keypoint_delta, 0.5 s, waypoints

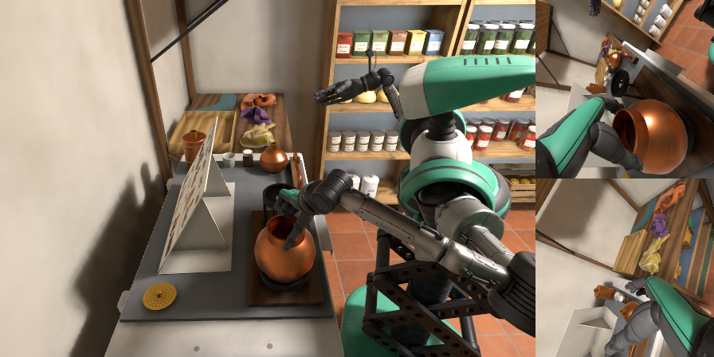R 217 427 1210, -80 11 -58, -50 40 77, 96, tips 15 -12 123, 21 106 124, 4 106 125, -13 107 122, -28 104 102. L 42 536 590, -43 90 -3, 2 -2 -100, 86, tips 14 4 125, 24 -97 126, 6 -97 126, -10 -43 55, -22 -41 51. Base. Camera 1564, 0 55 83, 100 0 0

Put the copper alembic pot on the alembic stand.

R500500500 L501510500499499516499499485t501465501i498522501m500522497r500500500l500500500 B500500500
